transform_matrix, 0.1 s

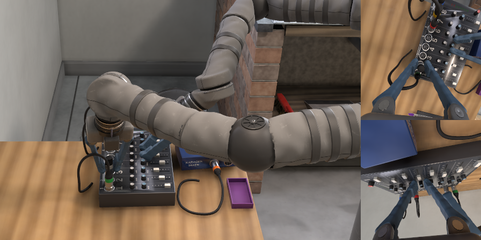R 630 -11 883, 64 12 -76, -19 98 0, 17. L 705 95 909, 10 -29 -95, -95 -32 0, 17. Camera 457 1151 1727, 7 -84 -54, -99 -10 4
right matrix: -0.748 -0.189 0.636 0.630 -0.145 0.982 0.120 -0.011 -0.648 -0.002 -0.762 0.883; gripper: 0.017
left matrix: 0.305 -0.947 0.101 0.705 -0.902 -0.321 -0.288 0.095 0.306 -0.003 -0.952 0.909; gripper: 0.017

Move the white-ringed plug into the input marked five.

right matrix: -0.753 -0.187 0.631 0.630 -0.145 0.982 0.118 -0.011 -0.642 -0.003 -0.767 0.874
left matrix: 0.306 -0.947 0.100 0.708 -0.902 -0.322 -0.289 0.083 0.306 -0.002 -0.952 0.923; gripper: 0.000
